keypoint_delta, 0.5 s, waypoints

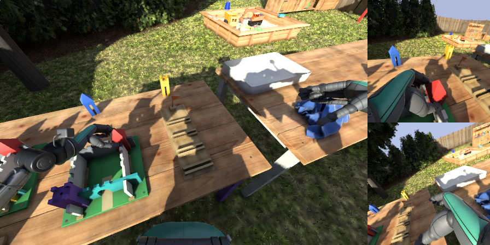R 336 250 270, -81 57 14, 18 1 98, 96, tips 15 -12 123, 21 106 124, 4 106 125, -13 107 122, -28 104 102. L -267 454 301, 63 74 24, 33 3 -94, 39, tips 18 -19 125, 21 -73 126, 4 -72 125, -13 -86 122, -27 -88 109. Base. Head 0 41. Camera 550, 0 77 64, 100 0 0

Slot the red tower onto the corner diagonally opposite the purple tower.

R500500500t500500500 L500506500495500515505501486t496484496i499506499m500504499r500500500l500500500 B500500500
